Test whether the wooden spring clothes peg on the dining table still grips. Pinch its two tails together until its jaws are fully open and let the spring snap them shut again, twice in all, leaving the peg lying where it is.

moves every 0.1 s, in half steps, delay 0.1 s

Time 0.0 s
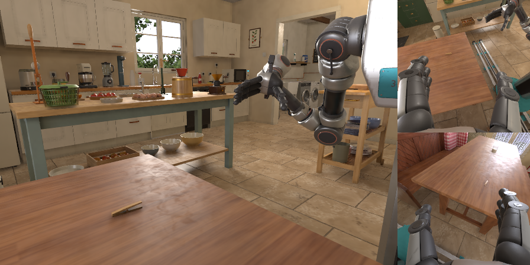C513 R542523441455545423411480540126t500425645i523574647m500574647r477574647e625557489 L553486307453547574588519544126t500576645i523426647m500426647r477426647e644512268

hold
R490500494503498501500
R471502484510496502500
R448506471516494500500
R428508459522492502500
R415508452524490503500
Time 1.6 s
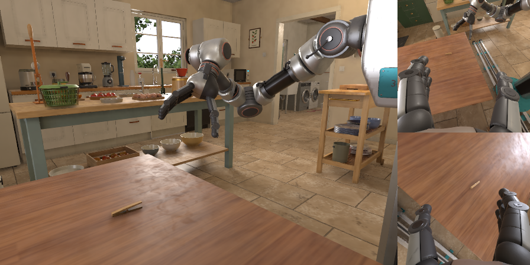C513 R486533408467580449408462501126t500425645i523574647m500574647r477574647e545530500 L553486307453548574588519544126t500576645i523426647m500426647r477426647e644511268

R413528447525490505500e425478424
R414530446525490505500e435488412
R416532445523490506500e444494408
R418536444523490506500e453496403
R421540445524490503500e458492400
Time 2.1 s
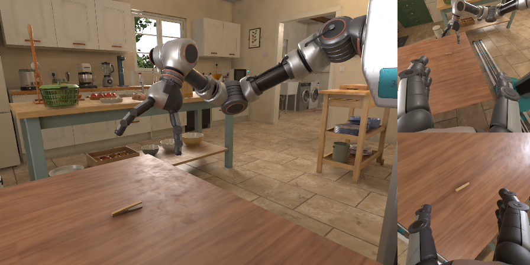C513 R465541395468588464409460485126t500425645i523574647m500574647r477574647e526524480 L553486307453548574588519543126t500576645i523426647m500426647r477426647e644512268

R426544447524490503500e464488403
R433550447525488505500e470484410
R447548456522490507500e474476430
R461540466516492505500e480474450
R475528479511494503500e487480468
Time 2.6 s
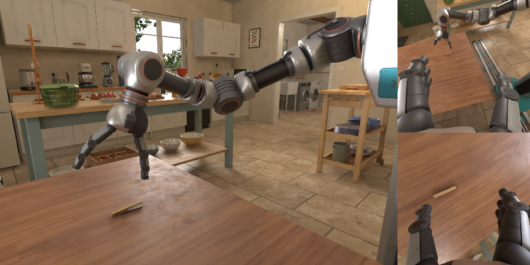C513 R445554382468593483413464466126t500425645i523574647m500574647r477574647e516519456 L553486307453547574588519544126t500576645i523426647m500426647r477426647e644512268

R486518487e492486484
R494510494501500502500
hold
hold
hold
hold
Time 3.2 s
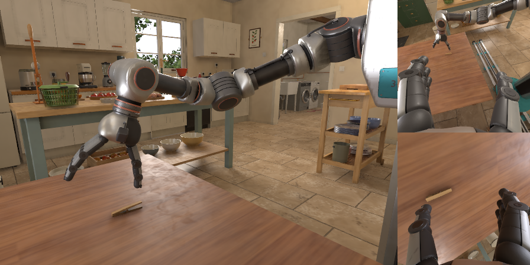C513 R442558380467593486414464464126t500425645i523574647m500574647r477574647e514516451 L553486307453547574588519544126t500576645i523426647m500426647r477426647e644512268

R496520497
R494538497
R495544498
R497540499
R499534498
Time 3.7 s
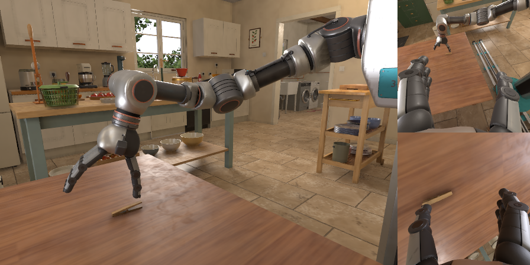C513 R441565379467593486414464464126t500425645i523574647m500574647r477574647e515518450 L553486307453547574588519544126t500576645i523426647m500426647r477426647e644512268

R497530499
R497530499
R495530498
R493526499
R495528498t500502501
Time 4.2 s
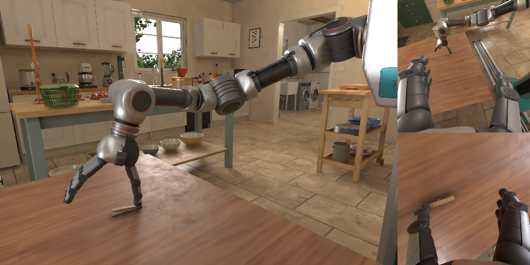C513 R441570379469594486414466463126t500422644i523574647m500574647r477574647e516519448 L554486307453547574588520544126t500576645i523426647m500426647r477426647e644512268

R496528500t500503501
Rt500504502
hold
hold
R501488502t500505502
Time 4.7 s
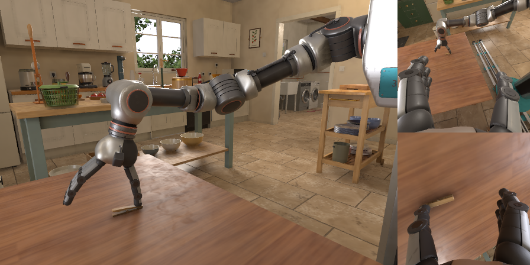C513 R440570379471595487413468463126t500422644i523574647m500574647r477574647e515518446 L554486307453547574588520544126t500576645i523426647m500426647r477426647e644512268

R504458503
R502460504
Rt500501500
R502504499t500498500
R499522498t500498499
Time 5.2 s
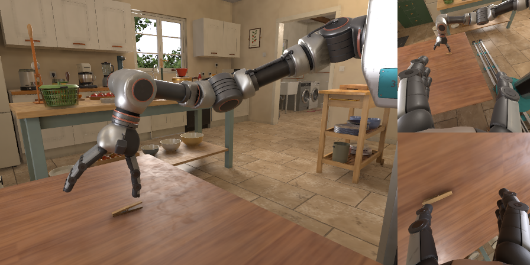C513 R441564379467593486414464463126t500427646i523574647m500574647r477574647e515517450 L553486307453547574588519543126t500576645i523426647m500426647r477426647e644512268

R497532499
R496532500
R496528500
R496530500
R495528498
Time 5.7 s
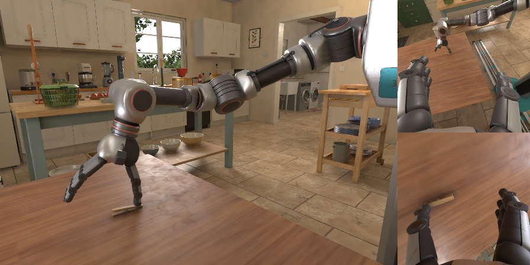C513 R441570379468594486414465464126t500423644i523574647m500574647r477574647e515519449 L554486307453547574588520544126t500576645i523426647m500426647r477426647e644512268

R496530500t500502501
R496530500
Rt500503502
hold
hold
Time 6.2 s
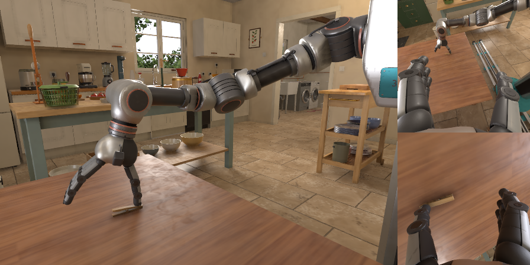C513 R440570379471595487413468463126t500423644i523574647m500574647r477574647e515518447 L554486307453547574588520544126t500576645i523426647m500426647r477426647e644512268

R499488503
R505450504t500503501
R510420506
R521406509t500499500
R534406513t500498499e496478534
